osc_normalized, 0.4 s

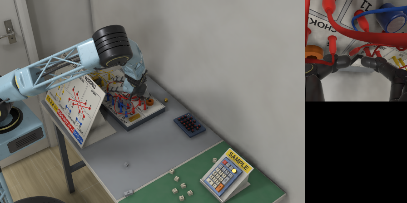R 728 29 67, 28 42 -86, -51 83 24, 18, tips 0 -22 158, 30 125 157, 0 19 160, -30 125 157. Base. Camera -204 -1207 1358, 49 58 -65, 76 -64 1

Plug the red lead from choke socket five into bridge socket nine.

[-0.006, 0.011, -0.100, 0.000, 0.000, 0.000, 0.74, 0.000, 0.000, 0.000, 0.000, 0.000, 0.000, 0.000, 0.006, -0.001, 0.000, 0.000, 0.000, 0.000, 0.000, 0.000]
